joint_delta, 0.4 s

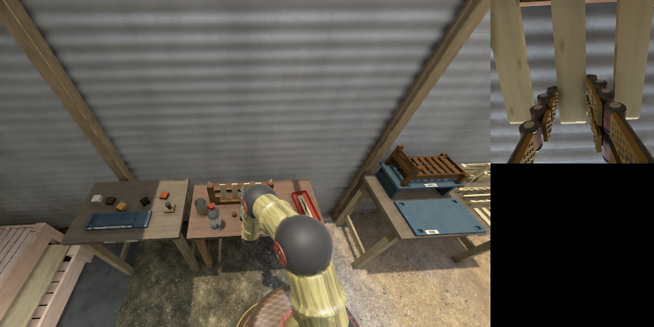R joints -13 47 65 66 19 -89 -1, 712 69 145, 100 -10 2, 10 100 0, 33. Torso joints 261. Camera 56 181 1082, 68 -11 -73, -15 -99 0

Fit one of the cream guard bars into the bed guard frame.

R500512498491500505498490
